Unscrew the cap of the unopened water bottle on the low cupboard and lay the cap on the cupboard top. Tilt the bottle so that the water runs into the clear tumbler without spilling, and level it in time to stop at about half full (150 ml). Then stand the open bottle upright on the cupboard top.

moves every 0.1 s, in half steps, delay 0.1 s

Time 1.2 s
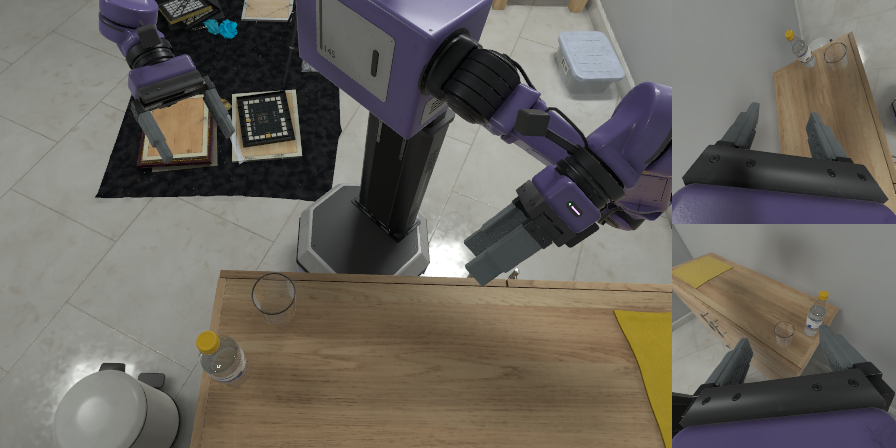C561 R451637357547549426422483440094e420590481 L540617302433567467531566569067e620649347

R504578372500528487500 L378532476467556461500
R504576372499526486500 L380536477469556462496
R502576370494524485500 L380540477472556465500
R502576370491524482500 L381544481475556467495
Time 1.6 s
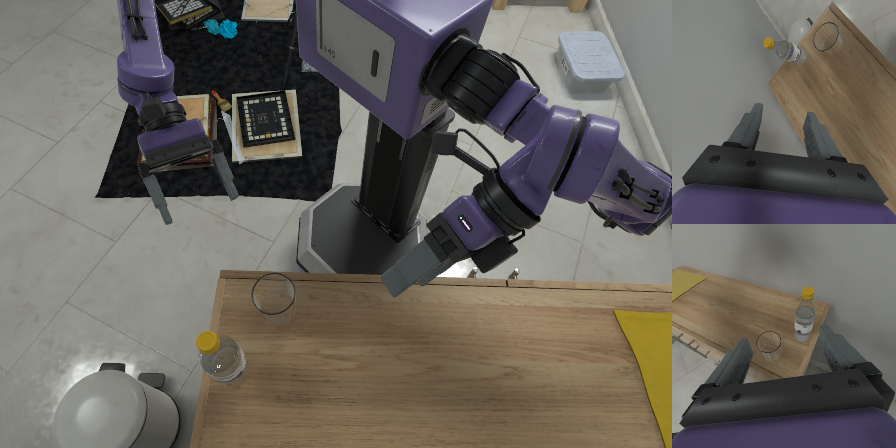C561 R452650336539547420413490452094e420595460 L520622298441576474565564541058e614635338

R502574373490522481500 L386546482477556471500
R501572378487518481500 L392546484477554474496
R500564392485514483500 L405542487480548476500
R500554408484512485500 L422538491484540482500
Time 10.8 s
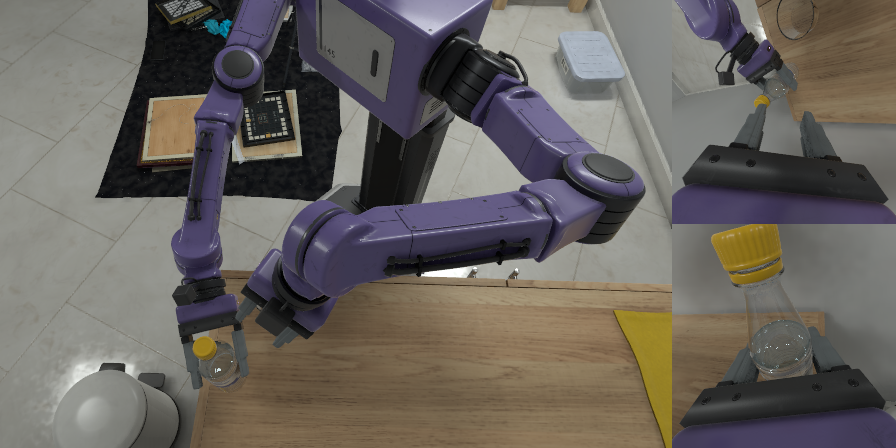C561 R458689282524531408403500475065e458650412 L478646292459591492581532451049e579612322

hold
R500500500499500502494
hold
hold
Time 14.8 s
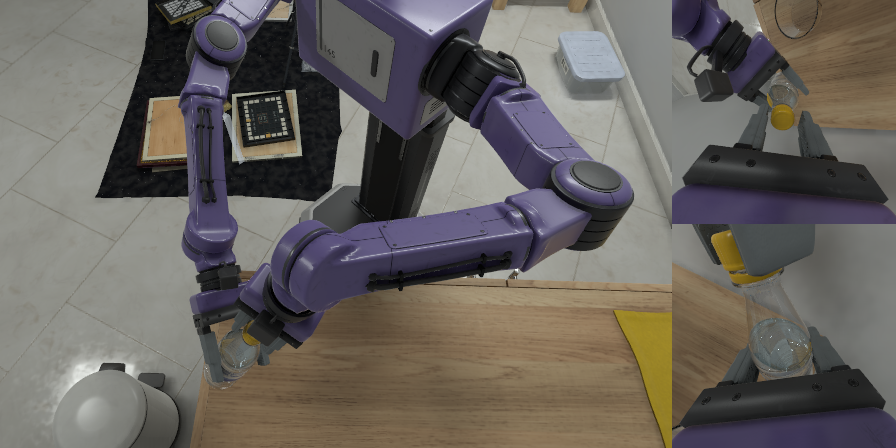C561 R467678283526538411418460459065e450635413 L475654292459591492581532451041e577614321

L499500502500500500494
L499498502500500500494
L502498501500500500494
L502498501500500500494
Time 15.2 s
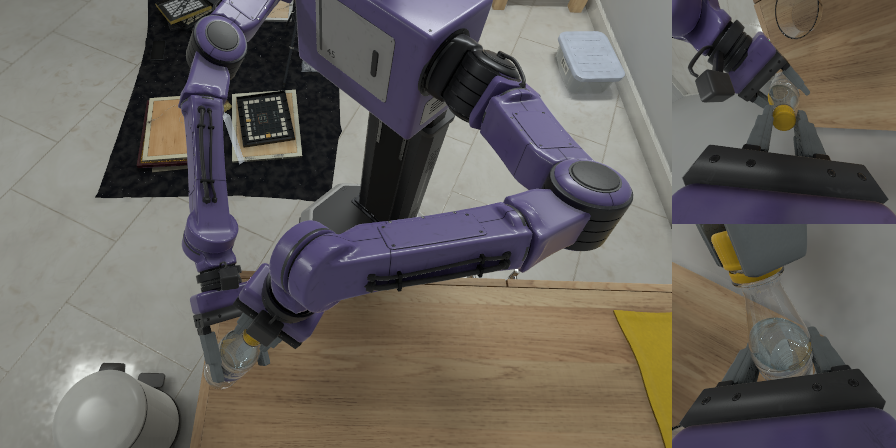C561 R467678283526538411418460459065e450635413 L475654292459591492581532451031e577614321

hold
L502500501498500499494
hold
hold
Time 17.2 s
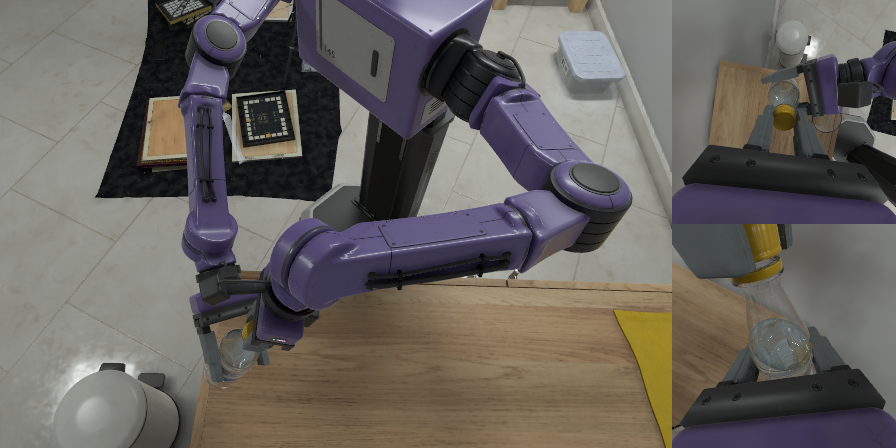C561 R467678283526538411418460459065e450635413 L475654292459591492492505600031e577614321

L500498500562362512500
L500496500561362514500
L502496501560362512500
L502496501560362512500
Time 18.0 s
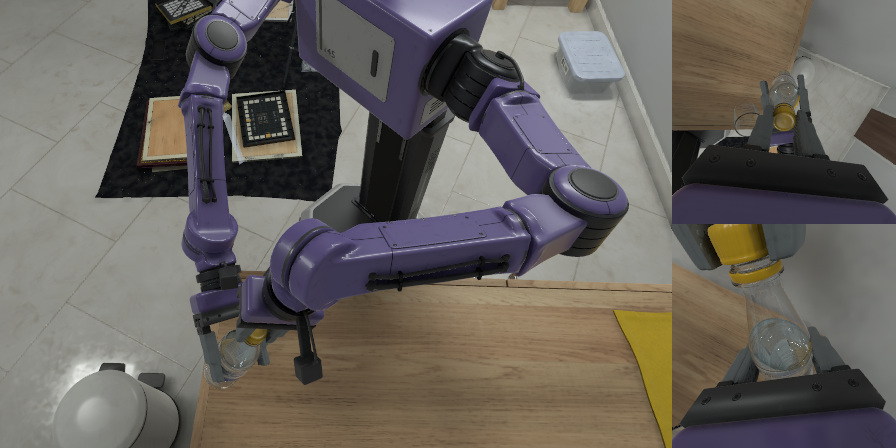C561 R467678283526538411418460459065e450635413 L475654292459591493411458481031e577616321

L502496501560362512500
L502496501560362512500
L502496501562364512500e497508497
L502494501555374511500
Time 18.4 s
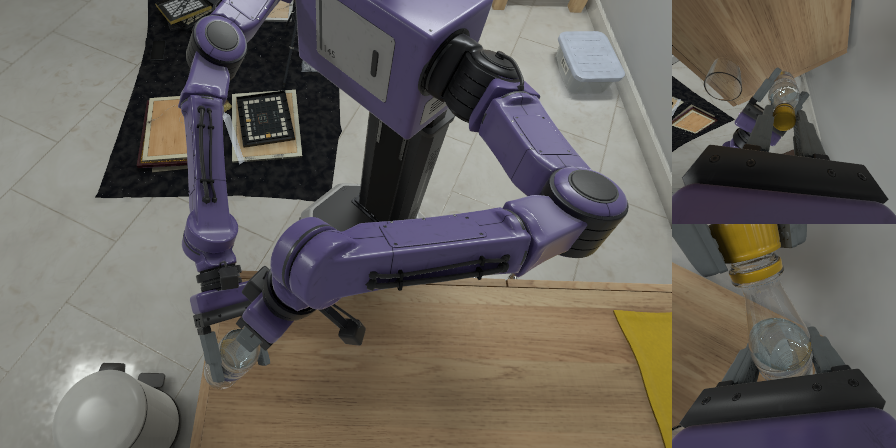C561 R468678283526538411418460459065e450635413 L475654292459591492457473414031e577617321

L503492503549392509500
L503492503532428505500
L503494503517462504500
hold
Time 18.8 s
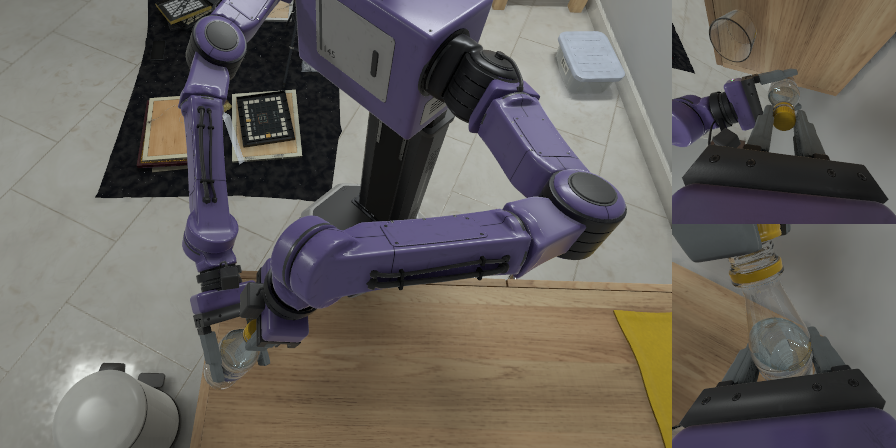C561 R468678283526538411418460459065e450635413 L475653292460591492512497401031e577618320

hold
hold
hold
hold
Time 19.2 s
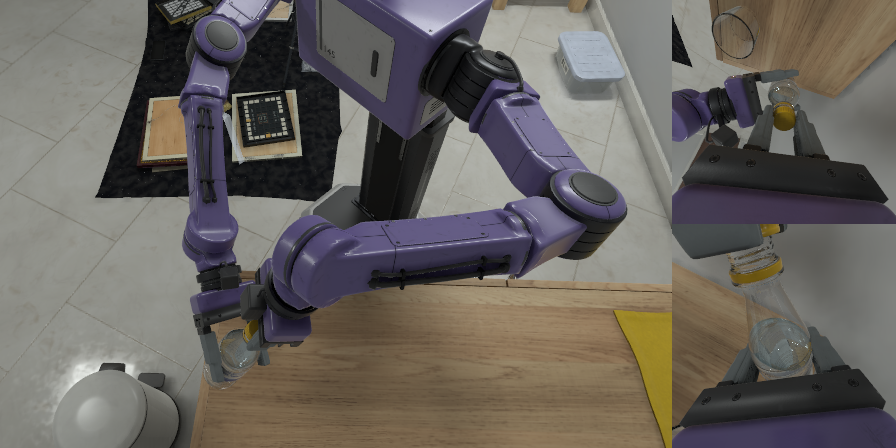C561 R467678283526538411418460459065e450635413 L476652292459591492515498401031e577618320

hold
L499498504
hold
hold
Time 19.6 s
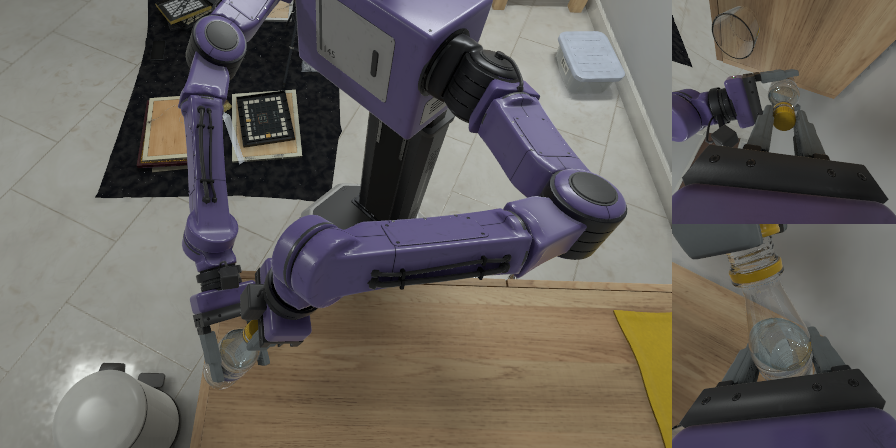C561 R467678283526538411418460459065e450635413 L475652292459591492515498401031e577618320

L500498503
hold
hold
L518484507498506496500
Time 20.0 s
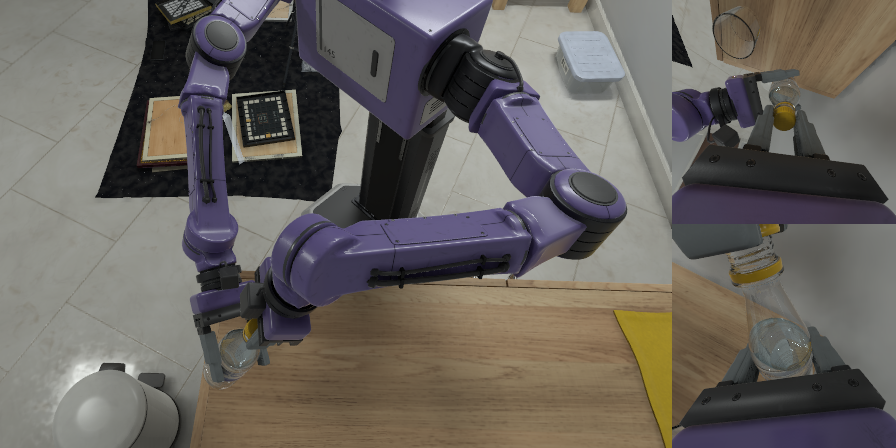C561 R467678283526538411418460459065e450635413 L475652292459591492515498401031e577618320

L536478513496514489500
L556498523495526478500
L569538530494536467500
L570582534496542461500
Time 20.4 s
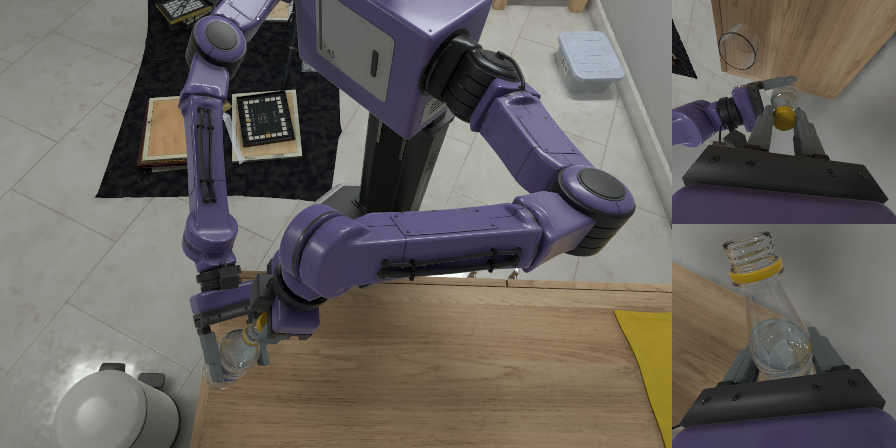C561 R467678283526537411418460459065e450635413 L481651294465593493506495400031e579617321

L563610533496542461500
L554628528498540465500
L547634525500536469500
L539636522500534474500
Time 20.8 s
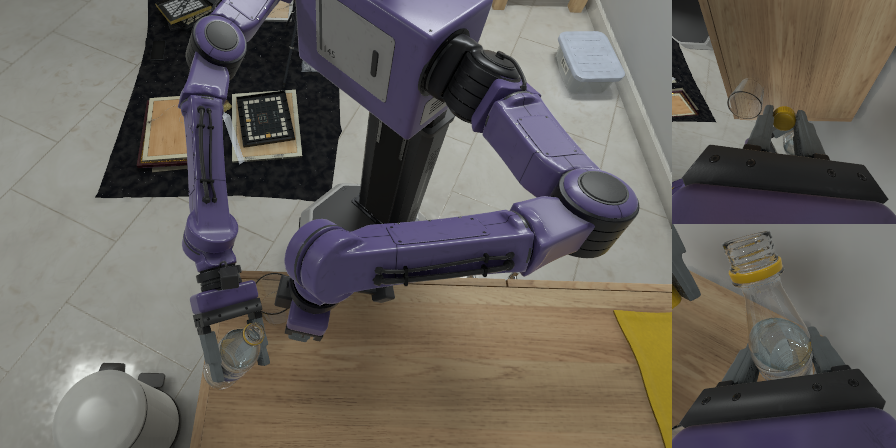C561 R467678283526538411418460459065e450635413 L491668299484599497482494402031e581618321

L533636519502530478500
L527638517501528483500
L523634513501524486500
L517626511500520490500e484542492
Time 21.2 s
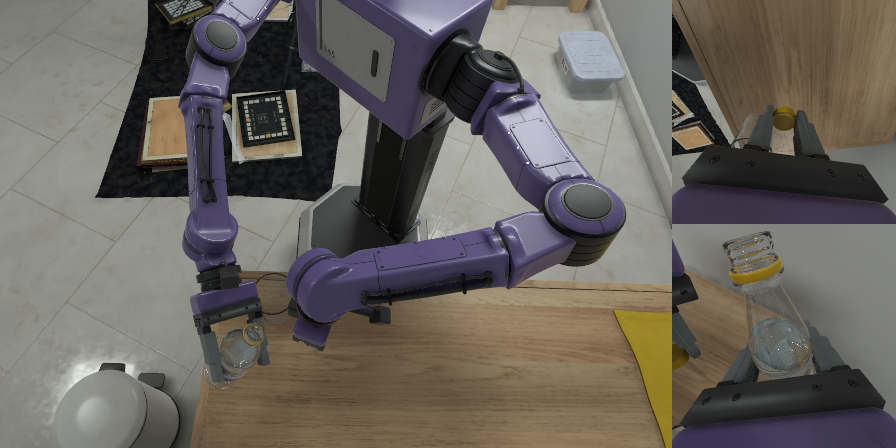C561 R467678283526538411418460459065e450635413 L496691302496600500465498407031e580623320

L512612507499516494500e485540493
L508592506500512497500
L505570504500510500500
L503544503500506500500
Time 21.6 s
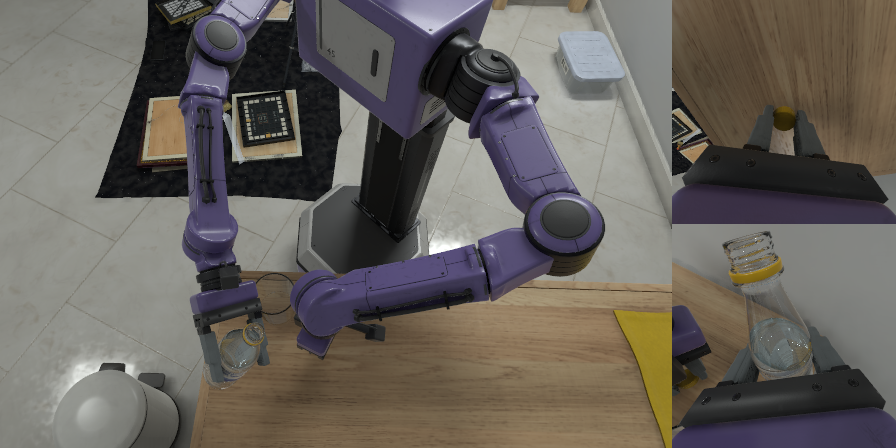C561 R467678283526538411418460459065e450635413 L498709303500600500456500410031e577629319

L502526501500502500518
hold
hold
hold
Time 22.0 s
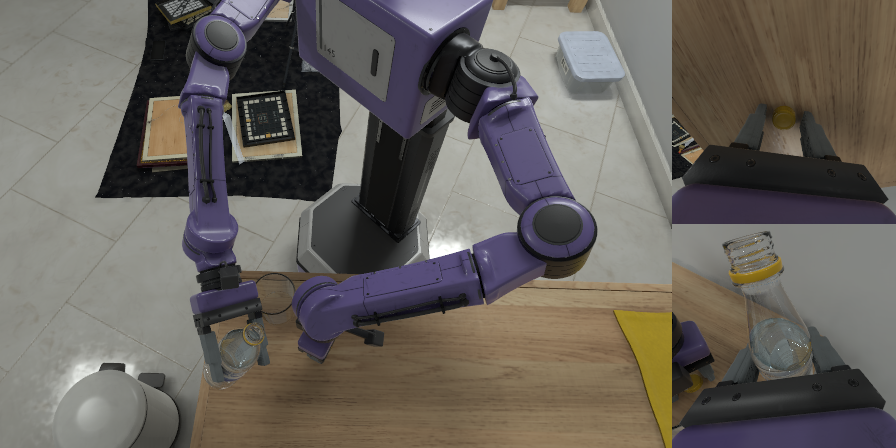C561 R467678283526538411418460459065e450635413 L499714303500600500455500411049e576631319

hold
hold
R495490509497494507500 L500476503497502507508
R491484518491486514500 L502452501490502515527
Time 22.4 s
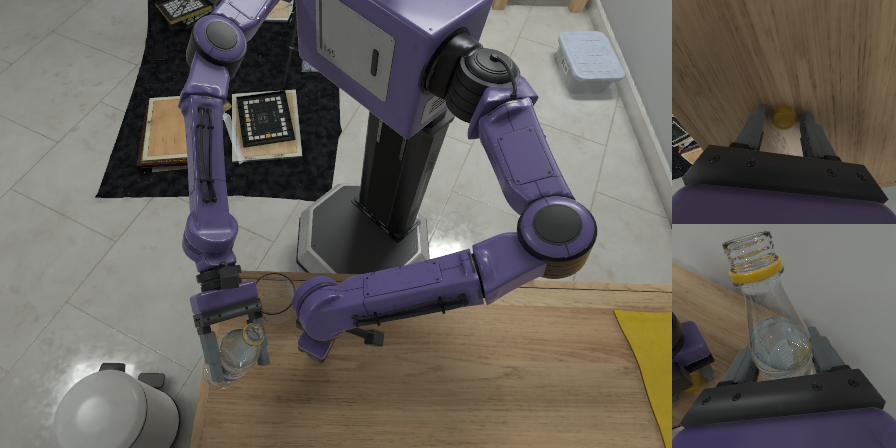C561 R467678283526538411418460459065e450635413 L499714303500600500455500411050e576631319

R484478529487478523500 L507426503484504526500
R481480536484474526500 L514414509480504530519
R478488539482470532500 L523412513477504535500
R477500541482470535500 L530416517475504537500
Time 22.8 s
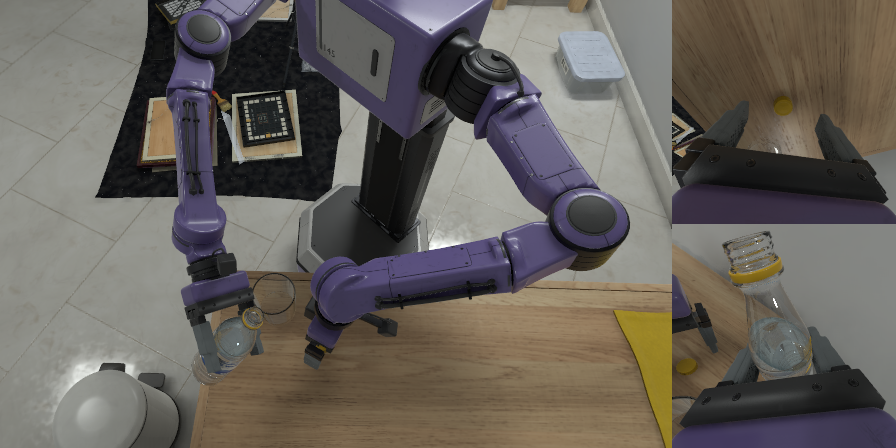C561 R465675287532535412429447453065e444635416 L500703303486599492454486412094e586629321

R474516541483468537500 L539424519476504540500
R474528541484470539500 L543428520476504540500
R474542541486472540500e468544530 L546436522477504538500
R476550540487476538500e473544527 L545442524477504535500
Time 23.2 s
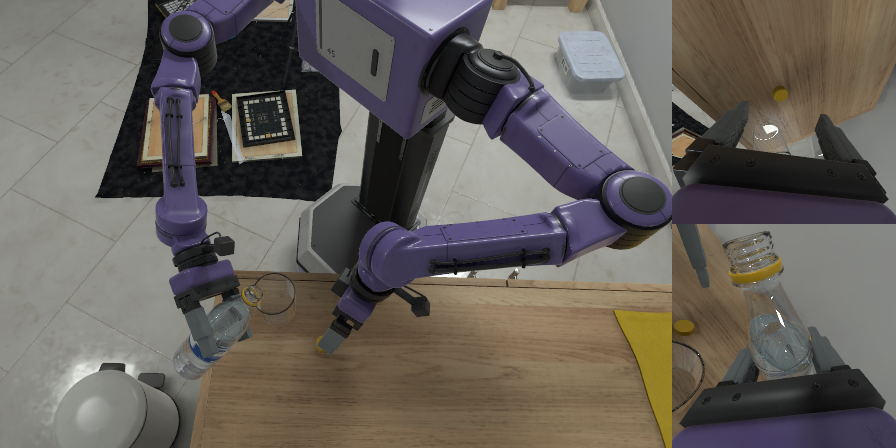C561 R461678294540534415450430449065e436639422 L506690306465591479457464417094e605632331

R478552534488480534500 L541454523479504529500
R483546527490484528500 L535464518484504523500
R489530517495490519500 L522478510490502515500
R495516509
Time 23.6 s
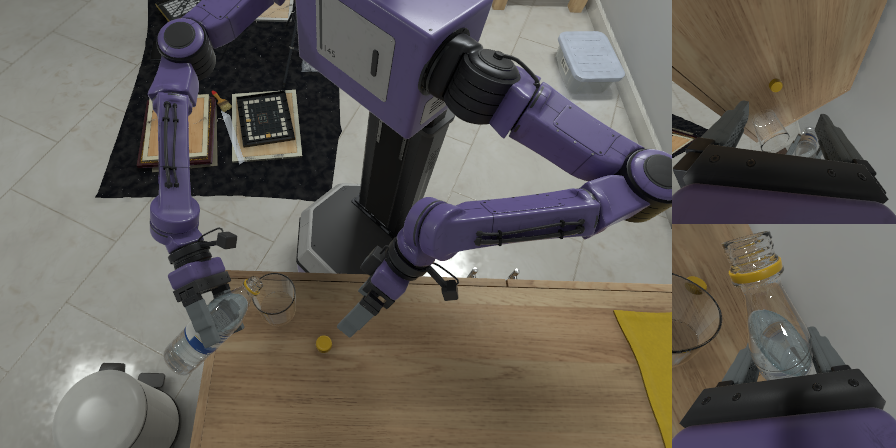C561 R458686299542537417470419449065e432646426 L513683310450581470463449423094e621639345

R497504503 L503496503
hold
hold
hold
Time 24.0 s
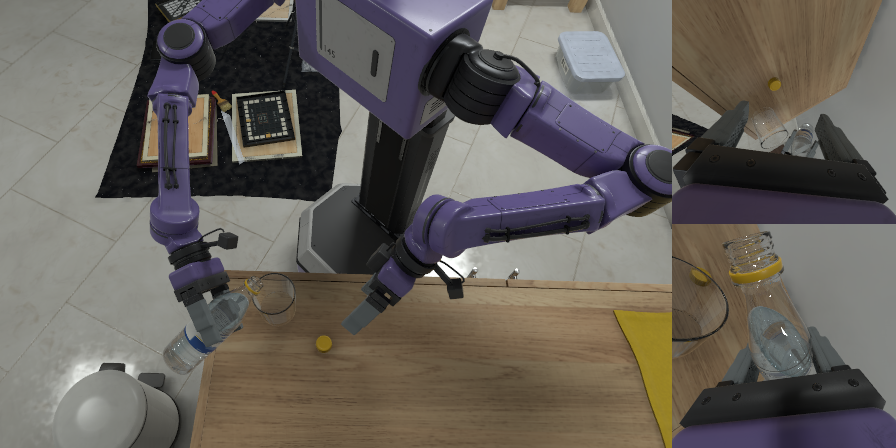C561 R457688300542538418473418449065e432647427 L513682310448580469464447423094e623640349

R496504499492500509500
R492512494485500519500
R489518491479500529500
R489518491476500532500
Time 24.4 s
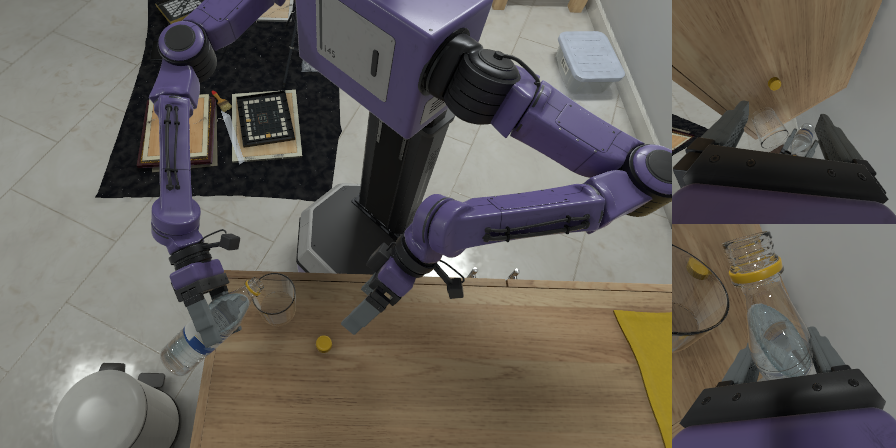C561 R456689299540536416478415452065e432648427 L513682310448580469464447423094e623640349

R489512494476500532500
R493504497479500529500
R494496498484500523500
R496490499488500518500
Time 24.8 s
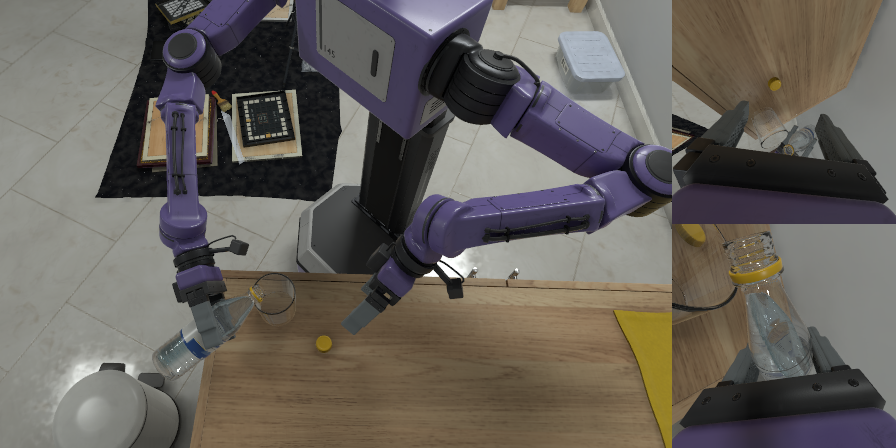C561 R455691298534532412494407464065e433653428 L513682310448580470464447423094e623640349

R497488500489500514500
R499488502490500512500
R500486500491500511500
R500486500491500511500
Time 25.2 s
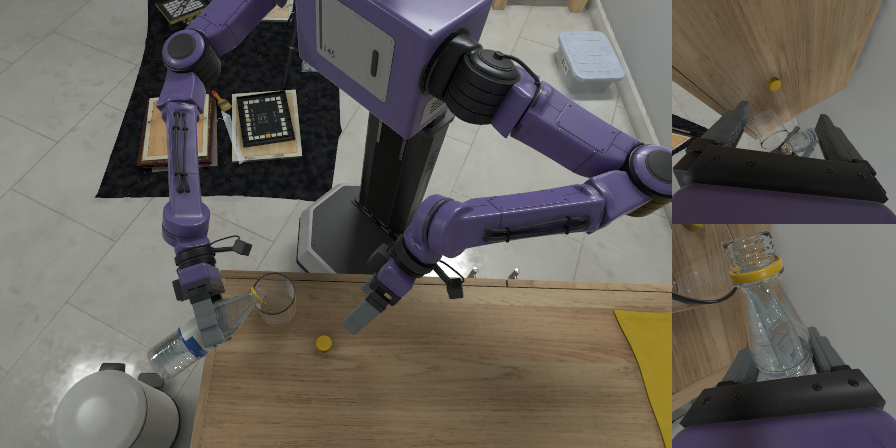C561 R454690298532530410501405469065e432654429 L513682310448580470464447423094e623640349

R500484500491500511500
R500486500491500511500
R499486502494500511500
R499486502494500511500
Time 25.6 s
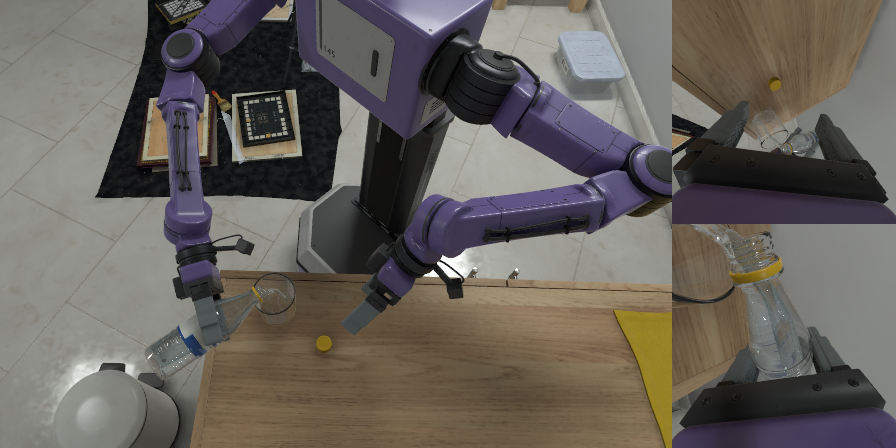C561 R454688297530527409507404474065e432654429 L513682310448580470464447423094e623640349

R499484502493500512500
R502486501491500511500
R500490500
hold
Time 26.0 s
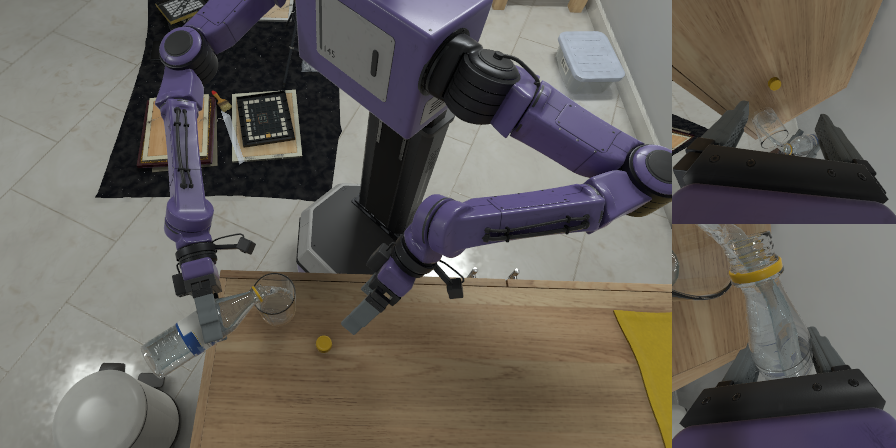C561 R454686297528526408513403477065e431653430 L513682310448580470464447423094e623640349

hold
hold
hold
hold
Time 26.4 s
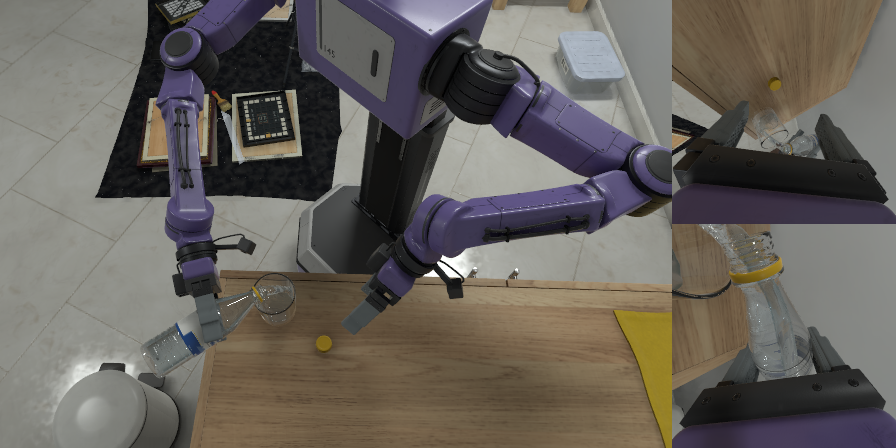C561 R454686297528525407514403478065e431654430 L513682310448580469464447423094e623640349

hold
hold
hold
hold
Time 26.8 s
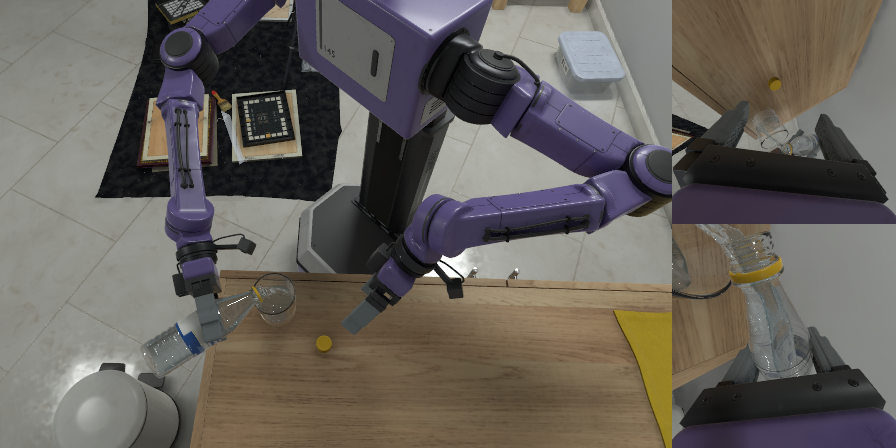C561 R454686297528525407514403478065e431654430 L513682310448580469464447423094e623640349

hold
hold
hold
hold
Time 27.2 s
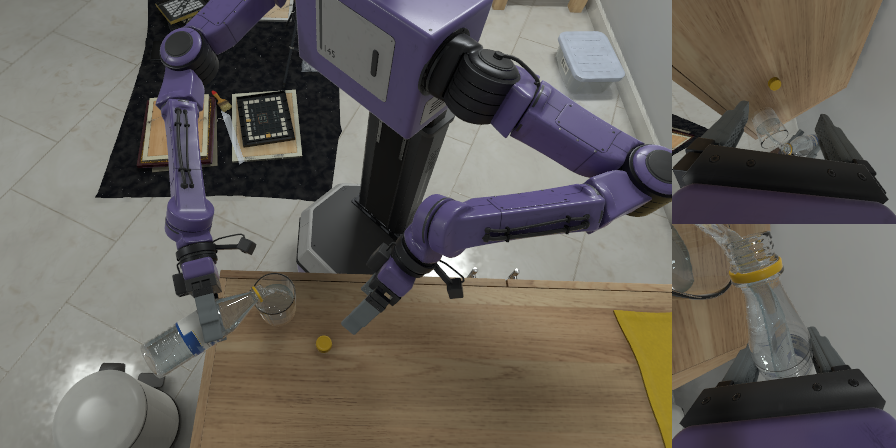C561 R454686297528525407514403478065e431654430 L513682310448580469464447423094e623640349

hold
hold
hold
hold
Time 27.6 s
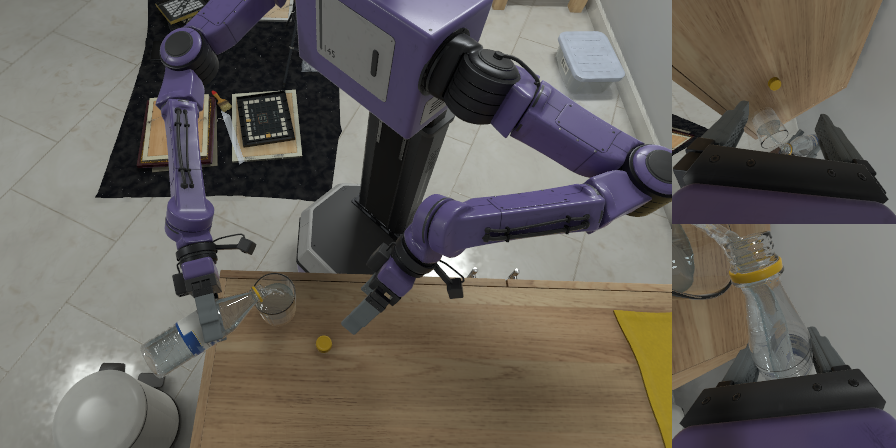C561 R454686297528525407514403478065e431654430 L513682310448580469464447423094e623640349

R500498503501500498500
R502498501509500486500
R503498503517500473500
R506496499527500457500
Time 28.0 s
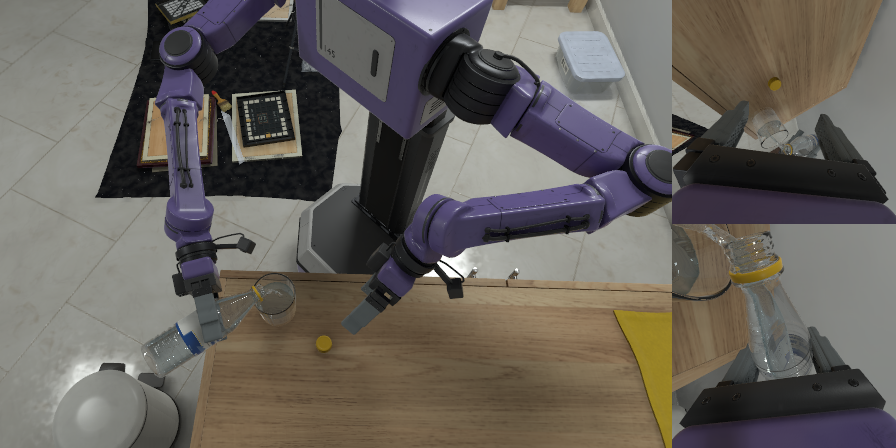C561 R454686297529526408510404476065e431653430 L513682310448580469464447423094e623640349

R506496499532502448500
R508492496532504441500
R508490496532504438500
R511486493530506437500
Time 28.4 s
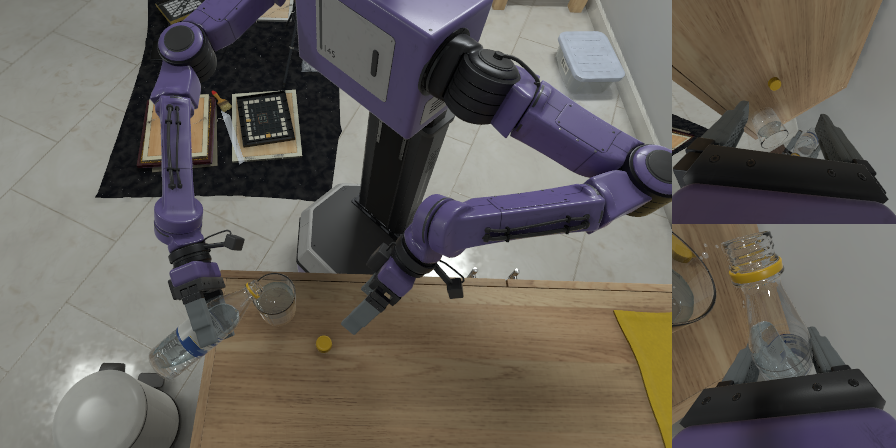C561 R455685297537532413481410459065e432649427 L513682310448580469464447423094e623640349

R509484492530508437500
R510484490528512437500
R509486489528514437500
R510488488528516437500
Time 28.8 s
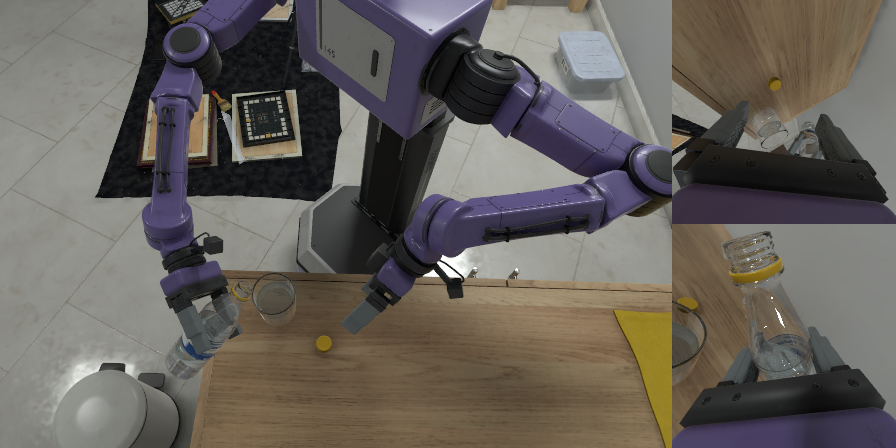C561 R457683296545532416450432447065e435647424 L513682310448580469464447423094e623640349

R509488486530518437500
R510492485532520438500e525500482
R510498485532522441500e524502483
R508506484530522447500
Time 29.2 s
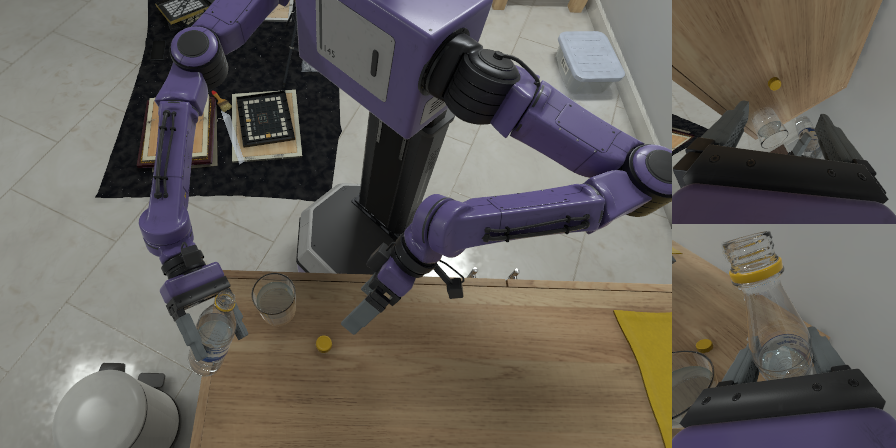C561 R459682293547529417425464444065e439646421 L513682310448580469464447423094e623640349

R509516486528522453500
R506526489523518465500
R506534492519512474500
R501532496510508485500
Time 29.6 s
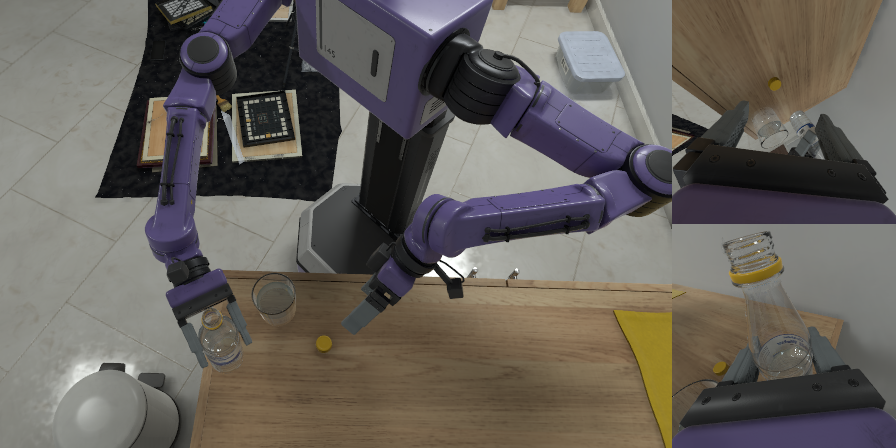C561 R460685291546530416413494450065e443647418 L513682310448580469464447423094e623640349

R501524498505504491530
hold
hold
hold
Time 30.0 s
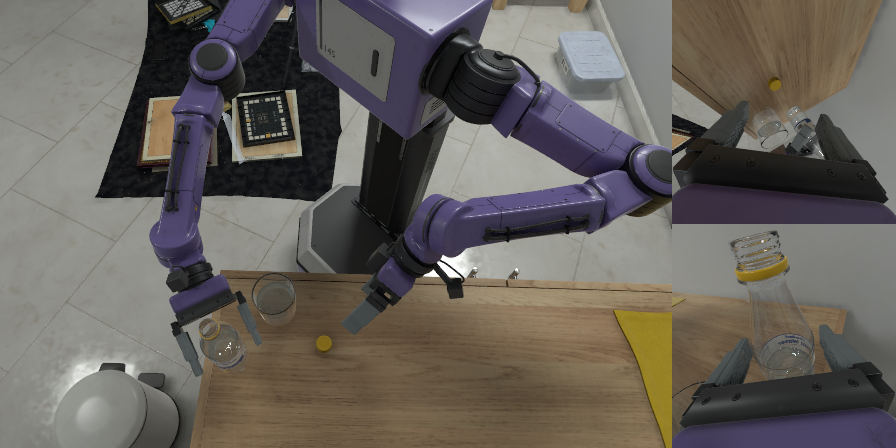C561 R460688291545530416412500453094e447650417 L513682310448580469464447423094e623640349

hold
hold
hold
hold
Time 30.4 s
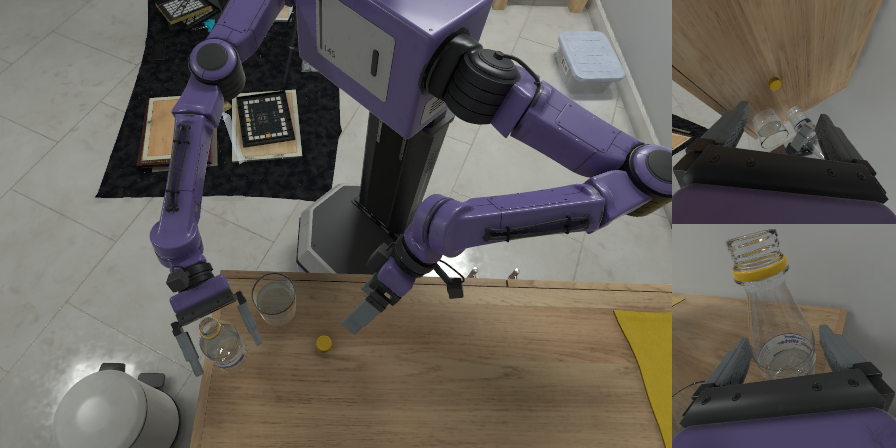C561 R460689291545531416412500453094e447650417 L513682310448580469464447423094e623640349

R498500499
hold
hold
hold
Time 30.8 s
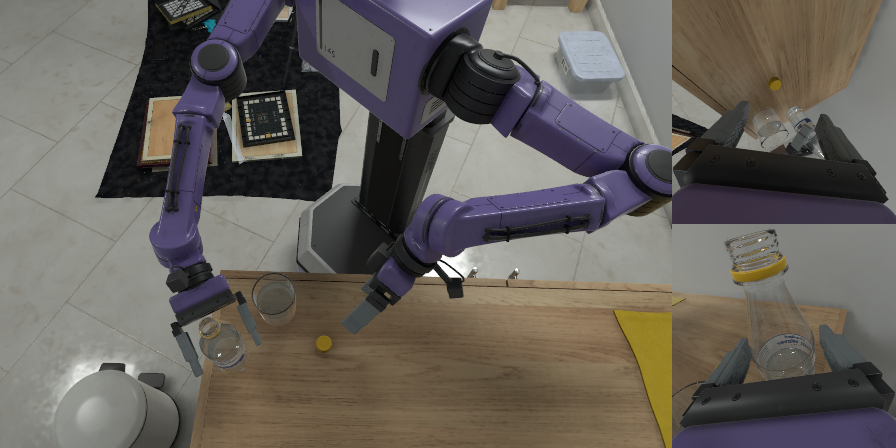C561 R460689290545531416412500452094e448650417 L513682310448580469464447423094e623640349

hold
hold
hold
hold
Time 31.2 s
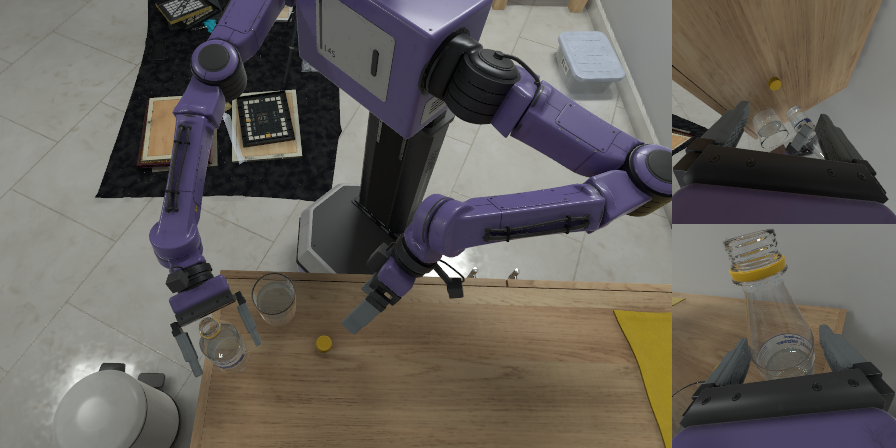C561 R460689290545531416412500452094e448650416 L513682310448580469464447423094e623640349

hold
hold
R488490518502500501500
R477480538503498503500
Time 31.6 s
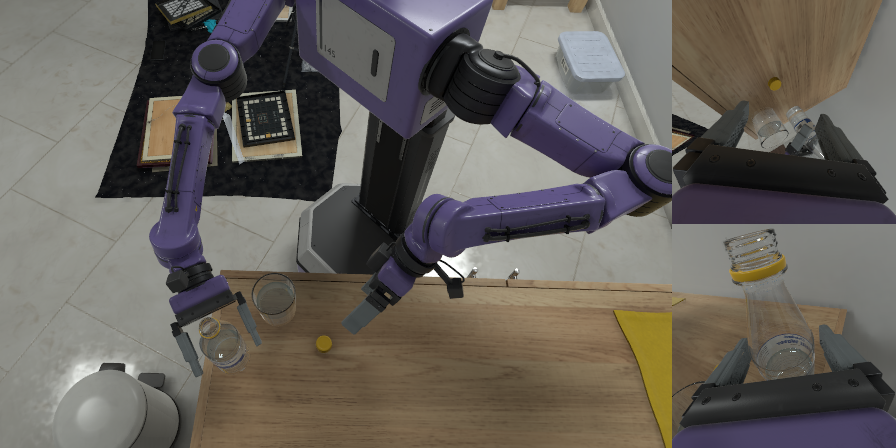C561 R460689290545531416412500452094e448650416 L513682310448580469464447423094e623640349

R461464564509500505500
R457454581513498506500
R454440589522500510500
R455432590529498516500
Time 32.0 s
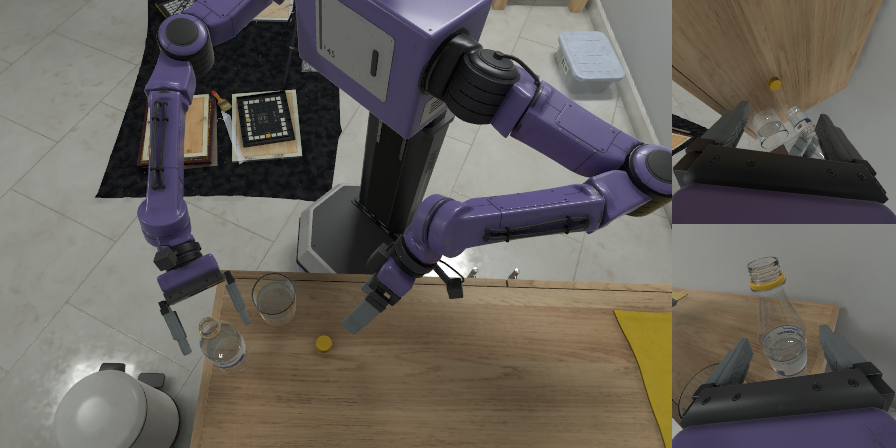C561 R454683300544536418412500453094e433642424 L513682310448580470464447423094e623640349

R459430580533498519500
R463436568536498519500
R470446553533500516500
R476458540527500514500
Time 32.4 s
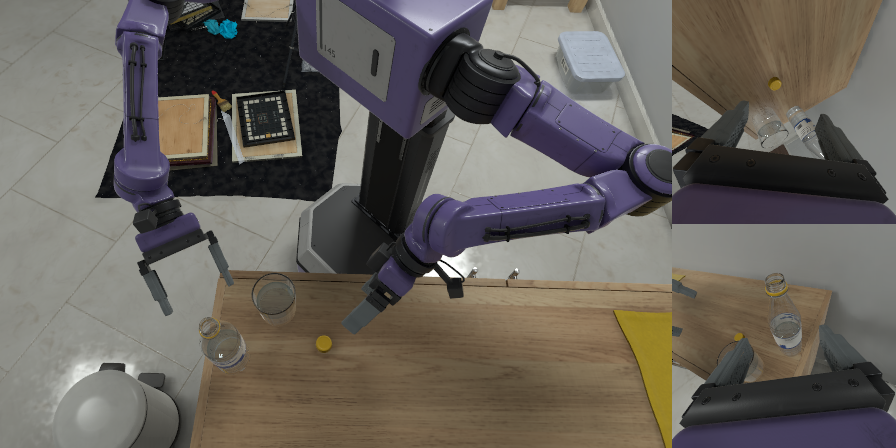C561 R448672312540553426412500452094e425619433 L513682310448580469464447423094e623640349

R485474524518500509500 L500500500
R493486512
hold
hold
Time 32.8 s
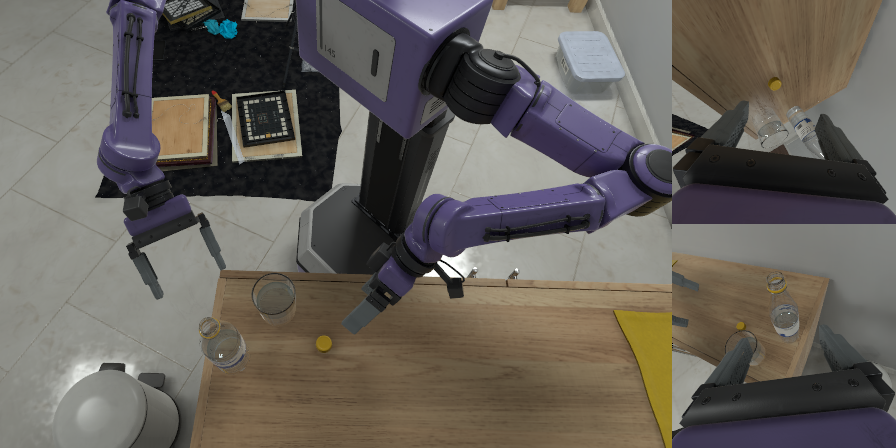C561 R446668317537562431412500452094e428608434 L513682310448580469464447423094e623640349

hold
hold
hold
hold
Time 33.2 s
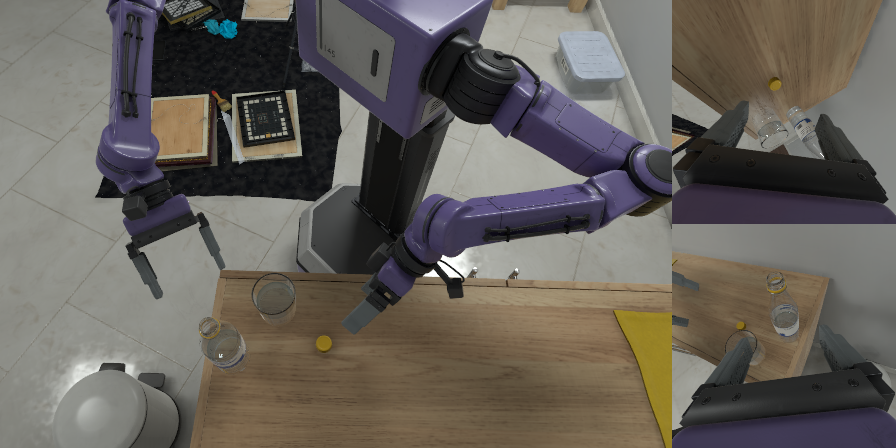C561 R445668317537563431412500452094e428608434 L513682310448580469464447423094e623640349

hold
hold
hold
hold
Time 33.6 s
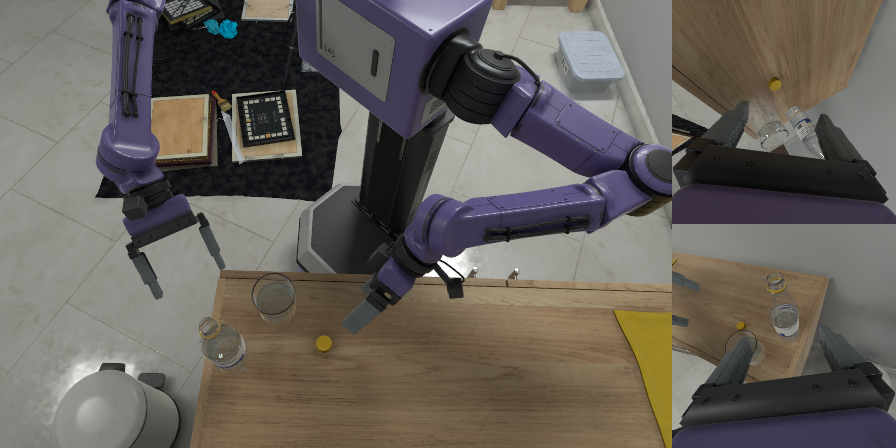C561 R445668317537563432412500452094e428608434 L513682310448580469464447423094e623640349

hold
hold
hold
hold
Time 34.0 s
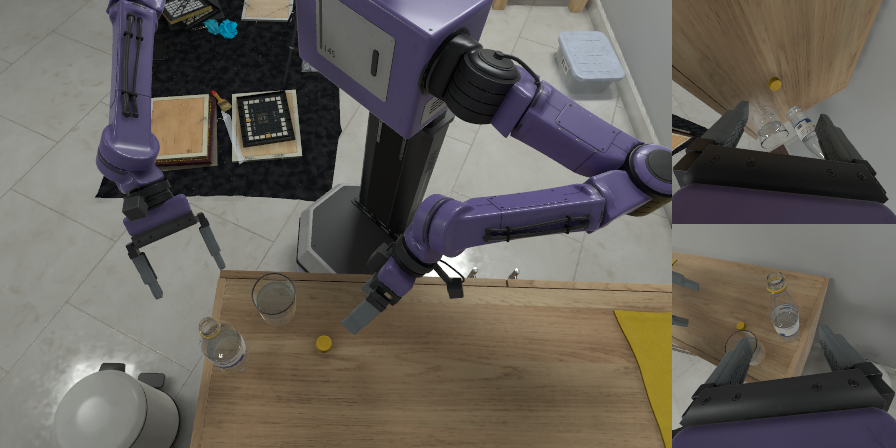C561 R446668317537563432412500452094e428608434 L513682310448580469464447423094e623640349

hold
hold
hold
hold
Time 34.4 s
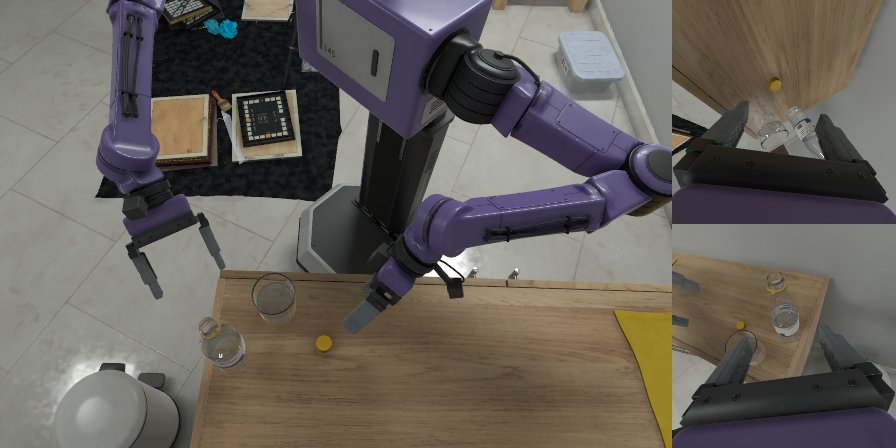C561 R446668317537563432412500452094e428608434 L513682310448580469464447423094e623640349

done
